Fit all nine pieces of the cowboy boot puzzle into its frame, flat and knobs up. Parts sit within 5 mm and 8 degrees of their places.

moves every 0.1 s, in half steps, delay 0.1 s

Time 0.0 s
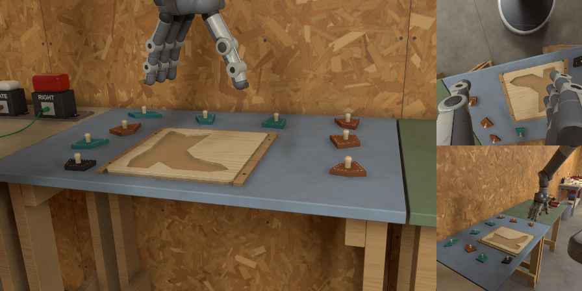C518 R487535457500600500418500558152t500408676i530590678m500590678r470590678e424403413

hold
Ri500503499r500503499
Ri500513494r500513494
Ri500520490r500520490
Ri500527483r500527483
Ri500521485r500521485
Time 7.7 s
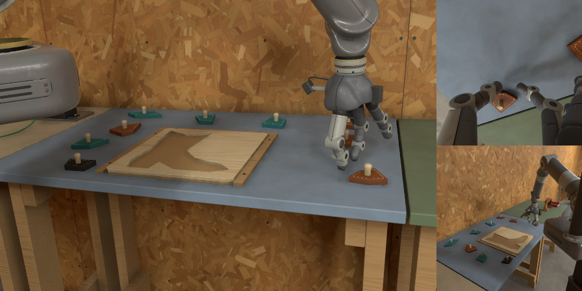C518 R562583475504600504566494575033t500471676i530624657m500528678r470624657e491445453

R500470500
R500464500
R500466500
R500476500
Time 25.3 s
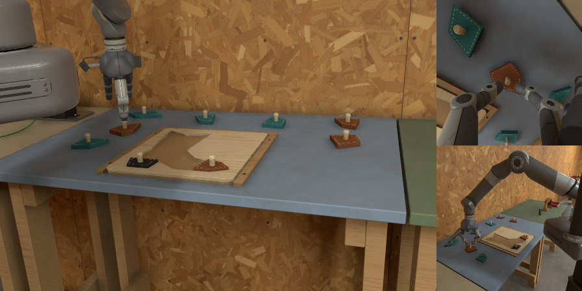C518 R425578572498600506473494596019t500477676i530624657m500520679r470624657e418446492

R500524500t500501500i500500501m500499500r500500501
R500514500t500503499i500499501m500495499r500499501
R500508500t500505499i500497503m500492498r500497503
Rt500507498i500492507m500489496r500492507
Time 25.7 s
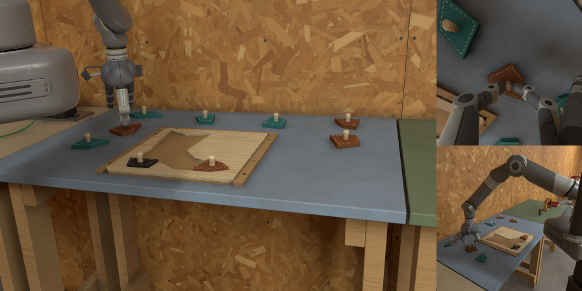C518 R426583572498600506473494596013t500480675i530623658m500516677r470623658e419449493

Ri500491507m500491497r500491507
Ri500491507m500491497r500491507
Ri500493505r500493505
R500500498i500494504r500494504
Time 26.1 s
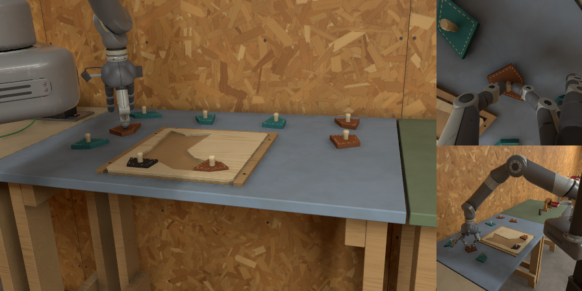C518 R426584572498600506473494596010t500481675i530614666m500514677r470614666e419449494

R502492498
R502480496500498500500i500496503r500496503
R514458480500486500500i500496503r500496503
R527440455500472500500e521434464
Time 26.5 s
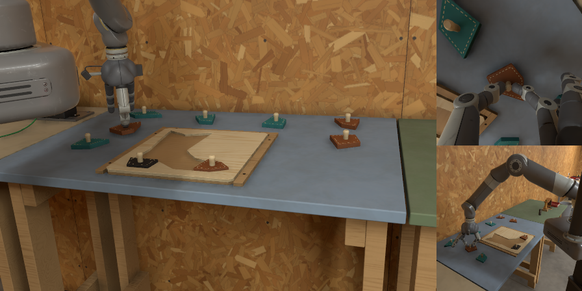C518 R426582571498600506472494596010t500481675i530608670m500514677r470608670e419448493

R544444425500454500500t500507498i500501499r500501499e541422453
R560462401500438500500e563424445
R570482388498430500500
R571494382498426500500
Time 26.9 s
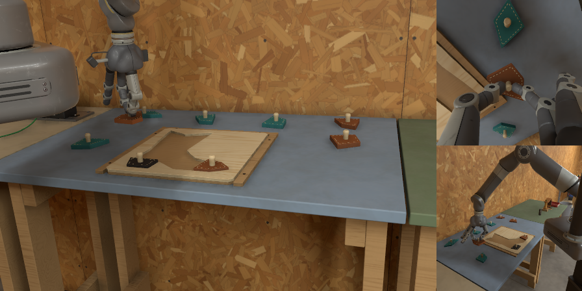C518 R435571556497600506442493581010t500481675i530604673m500515677r470604673e428432483

R571498382498424500500
R571500380498424500500
R571502382498426500500
R573500382498426500500
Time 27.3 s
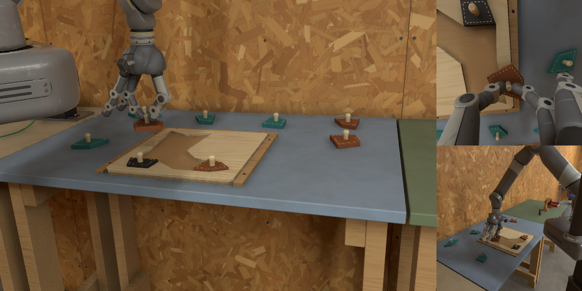C518 R451570530495600503407494536010t500482675i530603673m500515677r470603673e446422469

R571500382498426500500
R569500382500426498500e553480435
R564504395500432498500e543484441
R552510411498444500500e541494451
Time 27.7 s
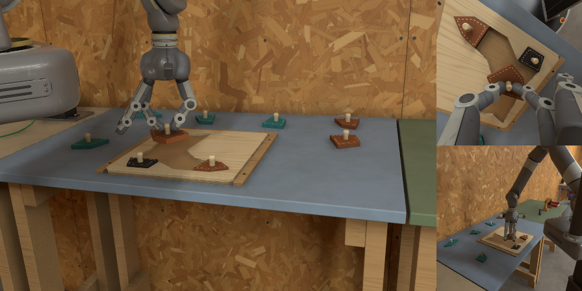C518 R467570504495600500402495480010t500482675i530603674m500515677r470603674e460416454

R535522441498464500500
R519532470498480500500
R508528490
R502518500
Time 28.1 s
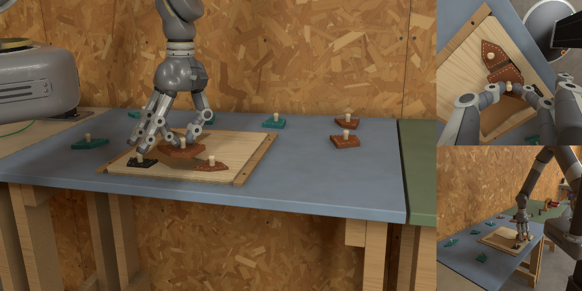C518 R475574490495600499412495452010t500482675i530603674m500515677r470603674e468417448

R500508500
hold
hold
hold
